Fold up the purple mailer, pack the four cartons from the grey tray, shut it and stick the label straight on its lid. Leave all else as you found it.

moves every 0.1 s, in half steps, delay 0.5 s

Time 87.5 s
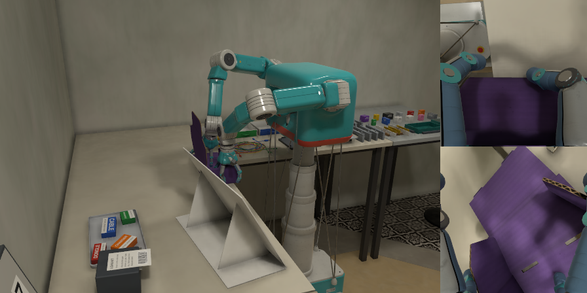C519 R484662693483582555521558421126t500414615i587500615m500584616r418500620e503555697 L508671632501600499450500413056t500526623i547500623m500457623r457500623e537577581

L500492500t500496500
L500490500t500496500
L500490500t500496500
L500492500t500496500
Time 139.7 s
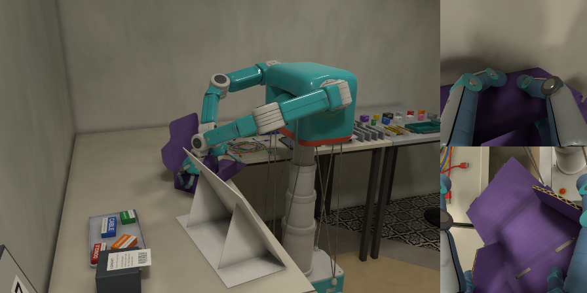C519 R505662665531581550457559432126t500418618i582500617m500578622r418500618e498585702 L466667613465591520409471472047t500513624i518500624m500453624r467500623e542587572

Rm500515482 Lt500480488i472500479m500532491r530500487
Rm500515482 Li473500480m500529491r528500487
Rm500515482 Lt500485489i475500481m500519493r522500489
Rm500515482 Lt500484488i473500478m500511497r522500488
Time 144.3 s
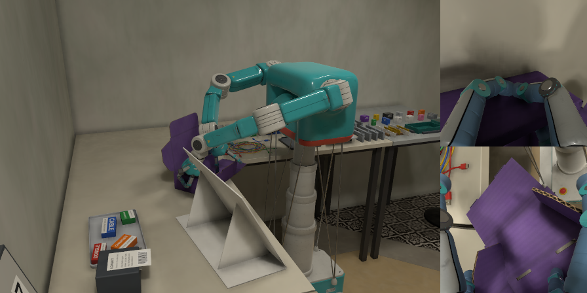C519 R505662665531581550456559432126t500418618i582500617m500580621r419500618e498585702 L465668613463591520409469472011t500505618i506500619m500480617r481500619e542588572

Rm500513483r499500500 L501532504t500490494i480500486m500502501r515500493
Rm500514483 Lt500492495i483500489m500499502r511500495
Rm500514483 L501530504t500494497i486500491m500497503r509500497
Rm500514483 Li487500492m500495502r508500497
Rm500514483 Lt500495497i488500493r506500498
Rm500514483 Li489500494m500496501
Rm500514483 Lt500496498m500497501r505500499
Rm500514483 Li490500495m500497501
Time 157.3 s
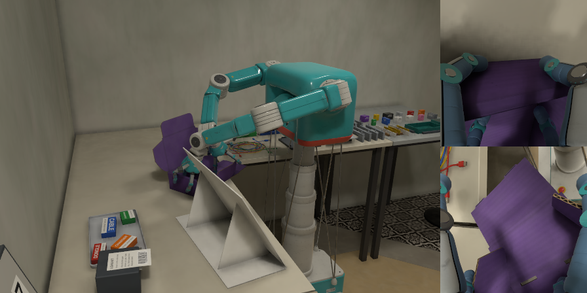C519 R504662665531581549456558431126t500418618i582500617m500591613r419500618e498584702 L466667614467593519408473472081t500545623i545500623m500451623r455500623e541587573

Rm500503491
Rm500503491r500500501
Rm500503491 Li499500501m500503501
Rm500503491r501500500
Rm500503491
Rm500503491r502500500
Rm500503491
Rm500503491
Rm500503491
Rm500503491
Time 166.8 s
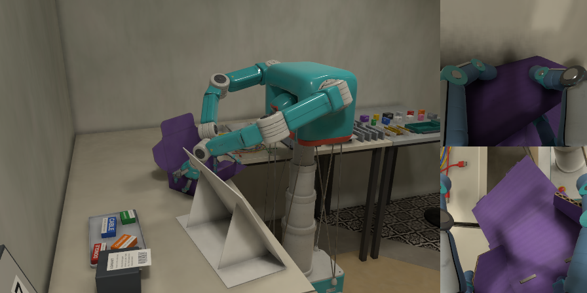C519 R504662665531581549456558432126t500418618i582500617m500590614r418500617e498584702 L463668615456582537410462477055t500531621i533500620m500462623r473500621e546594568

Rm500504490 Lt500470485i465503484m499540480r536502478
Rm500504490 Li465503484m499540480r536503478
Rm500504490 Li465503484m499540480r536503478
Rm500504490 Li465504484m499540480r536503478
Rm500504490 Li465504484m499540480r536503478
Rm500504490 Li465504484m499540480r536503478
Rm500504490 Lt500470484i465504484m499540480r536503478
Rm500504490 Li465504484m499539480r536504478
Rm500504490 Li465504484m499539480r536504478
Rm500504490 Li465504484m499539480r536504478
Rm500504490 Li465504484m499539480r536504478
Rm500504490 Li465505484m499539480r536504477
Rm500504490 Li465505485m499539480r536504478
Rm500504490 Li465505485m498539480r536504478
Rm500504490 Li465505485m498539480r536504478
Rm500504490 Li465505485m498539480r536504478
Rm500504490 Lt500469484i465505485m498539481r536504478
Rm500504490 Li465505485m498538481r536505478
Rm500504490 Li465505485m498538480r536505477
Rm500504490 Li466506485m498538480r536505477
Rm500504490 Lt500469483i466506485m498538480r536505477
Rm500504490 Li466506485m498538480r536505477
Rm500504490 Li466506485m498538480r536505477
Rm500504490 Li466506485m498538480r536505477
Rm500504490 Li466506485m498538480r536505477
Rm500504490 Li466506485m498538480r536505477
Rm500504490 Li466506486m498537481r536505477
Rm500504490 Li466507486m498537481r536506477
Rm500504490 Li466507486m498537481r536506477
Rm500504490 Li466507486m498537481r536506477
Rm500504490 Li466507486m498537481r536506477
Rm500504490 Li466507486m498537481r536506477
Rm500504490 Li466507486m498537481r537506477
Rm500504490 Li467507486m498537481r537506477
Rm500504490 Li467507486m498537481r537506477
Rm500504490 Li467507486m497537481r537506477
Rm500504490 Li467508486m497536481r537506477
Rm500504490 Li467508486m497536481r537506477
Rm500504490 Li467508487m497536482r537507477
Rm500504490 Li467508487m497536482r537507477
Rm500504490 Lt500469484i467508487m497536482r537507477
Rm500504490 Li467508487m497536482r537507477
Rm500504490 Li467508487m497536482r537507477
Rm500504490 Li467508487m497536482r537507477
Rm500504490 Li467508487m497536482r537507477
Rm500504490 Li467509487m497536482r537507477
Rm500504490 Li467509487m497536482r537507477
Rm500504490 Li467509487m497535482r537507477
Rm500504490 Li468509487m497535482r537507477
Rm500504490 Li468509487m497535482r537507477
Rm500504490 Li468509487m497535482r537508476
Rm500504490 Li468509487m497535482r537508476
Rm500504490 Li468509487m497535482r537508476
R505510505m500504490 Lt500470484i468509487m497535482r537508476
R505504505m500504490 Li468510487m497535482r537508476
R505500505m500503490 Lt500469483i468510487m497535482r537508476
R503496505m500503491 Lt500468483i468510488m497535483r537508477
R503496503m500502491 L504500509507500498500i468510488m497535483r537508477
Rm500502491 Li468510487m497535483r537508476
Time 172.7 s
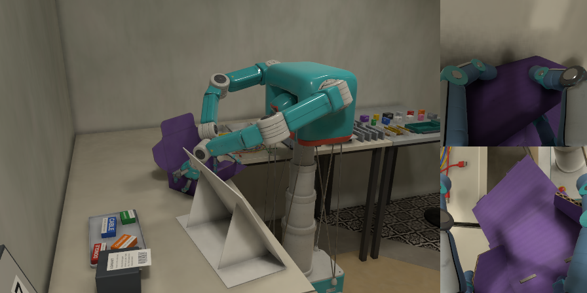C519 R504662665531581549456558432126t500418618i582500617m500590614r418500617e498584702 L463668615456581537410462477055t500531622i533500621m500462622r473500621e546595568

Rm500502491 Lt500469483i468510487m497535483r537508476
Rm500501492 Li469510487m497535483r537508476
Rm500501492 Li469510487m497534483r537508476
Rm500501492 Li469510487m497534483r537508476
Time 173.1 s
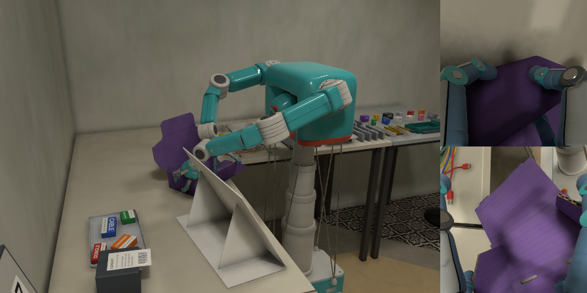C519 R505661665532580551457561433126t500418618i582500617m500592612r418500617e498585702 L463668616456581538410462478055t500531622i533500621m500462622r473500621e546595568

Rm500501492 Li469511487m497534483r537509476
Rm500501492 Li469510488m497534483r537509476
R501504502m500501492 Li469510488m497534483r537509476
R501510502m500501492 Li469510487m497534483r537509475
R501512502m500501492 Li469510488m497534484r537509476
R503516503m500502491 Li469510488m497534484r537509476
R503516503m500503491 Li469510488m497534484r537509476
Rm500503490 Li469510488m497534484r537509476
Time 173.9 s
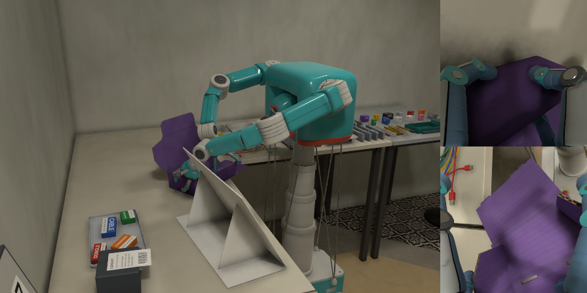C519 R505661665533579552457561434126t500418618i582500617m500592612r418500617e498585701 L463668616456581538410462478055t500531621i533500621m500462622r473500621e546595568

Rm500504490 Li469510487m497534483r538509475
R503514505m500504490r500500501 Li469510488m497534484r538510476
Rm500504490 Li469510487m497534483r538510475
Rm500504490r501500501 Li469510487m497534483r538510475
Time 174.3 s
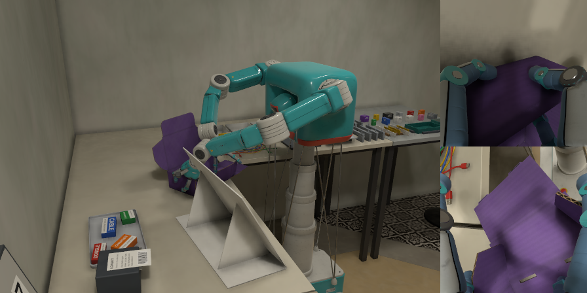C519 R505662665532581550456559432126t500418618i582500617m500590614r418500617e498585702 L463668616456581538410462478055t500531621i533500621m500462622r473500621e546595568

Rm500504490 Li469510487m497534483r538510475
Rm500504490 Li469510488m497534484r538510476
Rm500504490r502500501 Li469510488m497534484r538510476
Rm500504490 Li469510487m497534483r538510475
Rm500504490 Li469510487m497534483r538510475
Rm500504490r502500501 Li469510488m497534484r538510476
Rm500504490 Li469510488m497534484r538510475
Rm500504490 Li469510488m497534484r538510475
Rm500504490 Li469510488m497534484r538510475
Rm500504490r502500501 Li469510488m497534484r538510475
Rm500504490 Li469510488m497534484r538510475
Rm500504490 Li469510488m497534484r538510475
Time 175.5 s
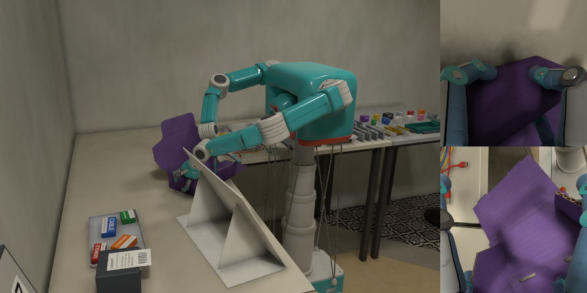C519 R504662665531581550456559432126t500418618i582500617m500590614r418500618e498585702 L463668616456581538410462478055t500531621i533500621m500462622r473500621e546595568

Rm500504490 Li469510488m497534484r538510475
Rm500504490 Li469510488m497534484r538510475
Rm500504490 Li469510488m497534484r538510475
Rm500504490 Li469510488m497534484r538510475
Rm500504490 Li469510488m497534484r538510475
Rm500504490 Li469510488m497534484r538510475
Rm500504490 Li469510488m497534484r538510475
Rm500504490 Li469510488m497534484r538510475
Rm500504490 Li469510488m497534484r538510475
Rm500504490 Li469510488m497534484r538510475
Rm500504490r501500501 Li469510488m497534484r538510475
Rm500504490 Li469510488m497534484r538510475
Rm500504490 Li469510488m497534484r538510475
Rm500504490 Li469510488m497534484r538510475
Rm500504490 Li469510488m497534484r538510475
Rm500504490 Li470510488m497534484r538510475
Rm500504490r502500501 Li470510488m497534484r538510475
Rm500504490 Li470510488m497534484r538510475
Rm500504490 Li470510488m497534484r538510475
Rm500504490r502500501 Li470510488m497534484r538510475
Rm500504490 Li470510488m497534484r538510475
Rm500504490 Li470510488m497534484r538510474
Rm500504490r502500501 Li470510488m497534484r538510474
Rm500504490 Lt499469484i470510488m497534484r538510474
Rm500504490 Li470510488m497534484r538510474
Rm500504490 Li470510488m497534484r538510474
Rm500504490 Li470510488m497534484r538510474
Rm500504490 Li470510488m497534484r538510474
Rm500504490 Li470510488m497534484r538510474
Rm500504490 Li470510488m497534484r538510474
Rm500504490 Li470510488m497534484r538510474
Rm500504490 Li470510488m497534484r538510474
Rm500504490 Li470510488m497534484r538510474
Rm500504490 Li470510488m497534484r538510474
Rm500504490 Li470510488m497534484r539510474
Rm500504490 Li470510488m497534484r539510474
Rm500504490 Li470510488m497534484r539510474
Rm500504490 Li470510488m497534484r539510474
Rm500504490 Li470510488m497534484r539510474
Rm500504490 Li470510488m497534484r539510474
Rm500504490 L500500508509502498500i470510488m497534484r539509474
Rm500504490 L495500509i470510488m497534484r539509474
Rm500504490 L493498509510504501500t499471485i470510488m497534484r538509474
Rm500504490 L491498510t499470485i470510489m497534484r536510477
Rm500504490 L490498508512504501500t499470484i470510488m497534484r538509474
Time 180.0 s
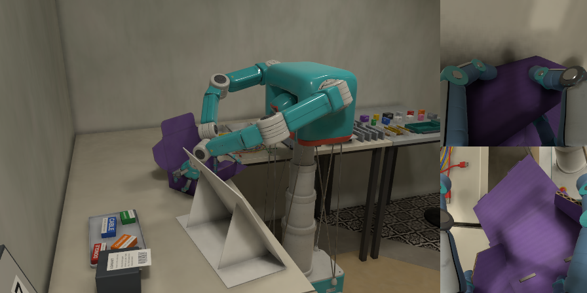C519 R504662665531581550456559432126t500418618i582500617m500590614r418500618e498585702 L463668616456581538410462478055t500531622i533500621m500462622r473500621e546595568

Rm500503490 L490496508514504502500t499469484i470510488m497534484r537510475
Rm500503490 L490496508512504501500t499470484i470510488m497534484r538509474
Rm500503491r501500500 L488496507513504504500i470510488m497535484r538509475
Rm500503491r499500500 L488496505515504504500t499470484i470510488m497535484r536510476
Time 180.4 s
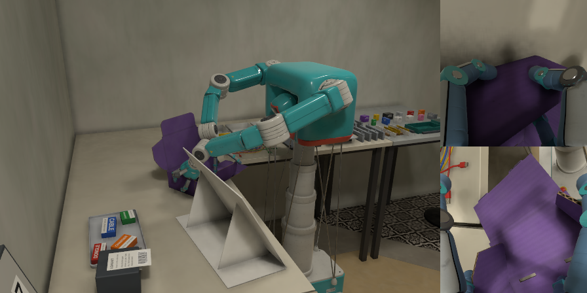C519 R505662665531581550456559432126t500418618i582500617m500590614r419500618e498585702 L462668617457581540410462480056t500530622i533500621m500461622r473500621e546596569

Rm500502491r499500500 L490496506515504504500i469510488m497535484r537510476
Rm500502492 L492496506i469510488m497535484r537510476
Rm500501492 L495496505t499471485i469510488m497535484r537509475
Rm500501492 Lt499471485i469510488m497535484r536510476
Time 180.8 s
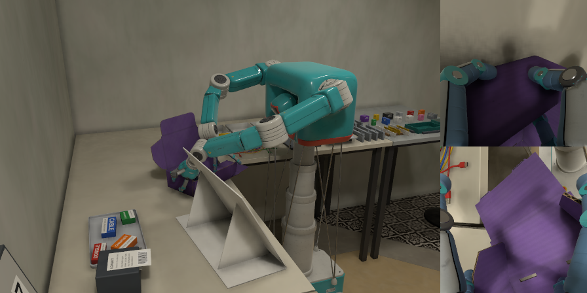C519 R504662665531581550455559432126t500418618i582500617m500592612r419500618e498585702 L460668618458580542409462482056t500530621i533500621m500461622r474500621e545598571

Rm500501492 Lt499471484i469510487m497535483r537509475
Rm500501492 Lt499470484i469510488m498535484r537509475
Rm500501492 Lt499470484i469510487m498535483r537509475
Rm500501492 Lt499471484i469510487m498535483r537509475
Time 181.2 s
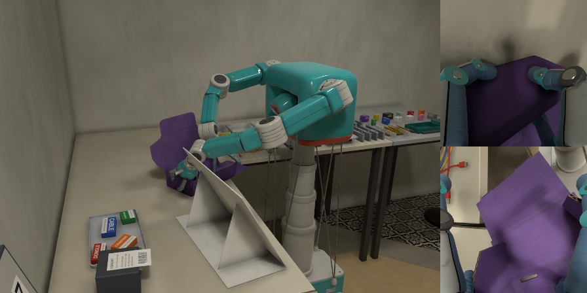C519 R504662665531581549455558432126t500418618i582500617m500593611r418500618e498585702 L459668618458580544409462483056t500530622i533500621m500461622r474500621e545599572

Rm500501492 Lt499471485i469510488m498535484r536509476
Rm500501492 Lt499471485i469510488m498535484r536509476
Rm500501492 Lt499471484i469510487m498535483r537509475
Rm500501492 Lt499470484i469510488m498535484r537509475
Rm500501492 Lt499470484i469510487m498535483r537509475
Rm500501492 Lt499471484i469510487m498535483r537509475
Rm500501492 Lt499471485i469510488m498535484r537509476
Rm500501492 Lt499471484i469510487m498535483r536509476
Rm500501492 Lt499471484i469510487m498535483r537509475
Rm500501492 Lt499471484i469510487m498535483r537509475
Rm500501492 Lt499471484i469510487m498535483r537509476
Rm500501492 Lt499471484i469510487m498535483r536509476
Rm500501492 Lt499471484i469510487m498535483r536509476
Rm500501492 Lt499471484i469510487m498535483r537509475
Rm500501492 Lt499471484i469510487m498535483r537509475
Rm500501492 Lt499471484i469510487m498535483r537509476
Rm500501492 Lt499471484i469510487m498535483r536509476
Rm500501492 Lt499471484i469510487m498535483r536509476
Rm500501492 Lt499471484i469510487m498535483r537509476
Rm500501492 Lt499471484i469510487m498535483r537509475
Rm500501492 Lt499471484i469510487m498535483r537509476
Rm500501492 Lt499471484i469510487m498536483r536509476
Rm500501492 Lt499471484i469510487m498536483r536509476
Rm500501492 Lt499471484i469510487m498536483r537509476
Rm500501492 Lt499471484i469510487m498536483r537509475
Rm500501492 Lt499471484i469510487m498536483r537509476
Rm500501492 Lt499471484i469510487m498536483r536509476
Rm500501492 Lt499471484i469510487m498536483r536509476
Rm500501492 Lt499471484i469510487m498536483r537509476
Rm500501492 Lt499471484i469511487m498536483r537509476
Rm500501492 Lt499471484i469511487m498536483r537509476
Rm500501492 Lt499471484i469511487m498536483r536509476
Rm500501492 Lt499471484i469511487m499536483r536509476
Rm500501492 Lt499471484i469511487m499536483r537509476
Rm500501492 Lt499471484i469511487m499536483r537509476
Rm500501492 Lt499471484i469511487m499536483r536509476
Rm500501492 Lt499471484i469511487m499536483r536509476
Rm500501492 Lt499471484i469511487m499536483r537509476
Rm500501492 Lt499471484i469511487m499536483r537509476
Rm500501492 Lt499471484i469511487m499536483r536509476
Rm500501492 Lt499471484i469511487m499536483r536509476
Rm500501492 Lt499471484i469511487m499536483r537509476
Rm500501492 Lt499471484i469511487m499536483r537509476
Rm500501492 Lt499471484i469511487m499536483r536509476
Rm500501492 Lt499471484i469511487m499536483r536509476
Rm500501492 Lt499471484i469511487m499536483r537509476
Rm500501492 Lt499471484i469511487m499536483r537509476
Rm500501492 Lt499471484i469511487m499536483r536509476
Rm500501492 Lt499471485i469511487m499536483r536509477
Rm500501492 Lt499471484i469511487m499536483r537509476
Rm500501492 Lt499471484i469511487m499536483r537509476
Rm500501492 Lt499471484i469511487m499536483r537509476
Rm500501492 Lt499471485i469511487m499536483r536509477
Rm500501492 Lt499471485i469511487m499536483r536509477
Rm500501492 Lt499471484i469511487m499536483r537509476
Rm500501492 Lt499471484i469511487m499536483r537508476
Rm500501492 Lt499471484i469511487m499536483r537509476
Rm500501492 Lt499471485i469511487m499536483r536509477
Rm500501492 Lt499471485i469511487m499536483r536509477
Rm500501492 Lt499471484i469511487m499536483r537508476
Rm500501492 Lt499471484i469511487m499536483r537508476
Rm500501492 Lt499471484i469511487m499536483r537508476
